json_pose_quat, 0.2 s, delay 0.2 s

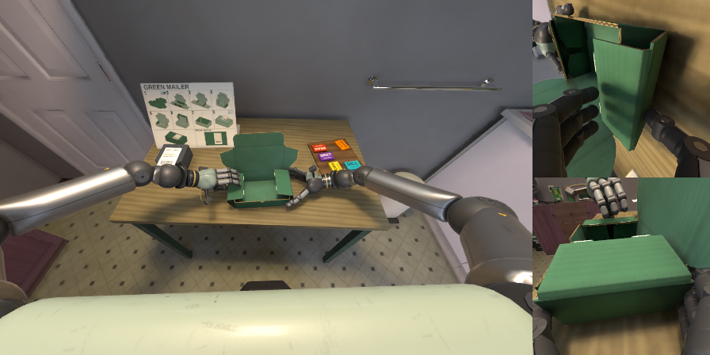R 538 -97 838, 5 96 -27, 100 -5 1, 126, tips 0 -86 139, 23 80 143, 0 75 146, -23 72 148. L 539 124 869, 28 -74 -61, 0 63 -77, 53, tips 0 36 145, 23 -34 147, 0 -34 147, -23 -34 147. Base. Camera 128 -1 1459, 59 -2 -80, -3 -100 0
{"right": {"position": [0.538, -0.097, 0.838], "rotation": [0.416, -0.574, -0.551, -0.439], "gripper": 0.126, "thumb": [0.000, -0.086, 0.139], "index": [0.023, 0.080, 0.143], "middle": [0.000, 0.075, 0.146], "ring": [-0.023, 0.072, 0.148]}, "left": {"position": [0.539, 0.124, 0.869], "rotation": [0.128, -0.059, 0.895, -0.423], "gripper": 0.053, "thumb": [0.000, 0.036, 0.145], "index": [0.023, -0.034, 0.147], "middle": [0.000, -0.034, 0.147], "ring": [-0.023, -0.034, 0.147]}, "base": [0.000, 0.000, 0.000]}

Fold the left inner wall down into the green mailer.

{"right": {"position": [0.538, -0.098, 0.837], "rotation": [0.418, -0.577, -0.549, -0.437], "gripper": 0.125, "thumb": [0.000, -0.065, 0.148], "index": [0.023, 0.070, 0.147], "middle": [0.000, 0.057, 0.151], "ring": [-0.023, 0.056, 0.152]}, "left": {"position": [0.539, 0.099, 0.867], "rotation": [0.169, -0.059, 0.931, -0.319], "middle": [0.000, -0.035, 0.147]}, "base": [0.000, 0.000, -0.001]}
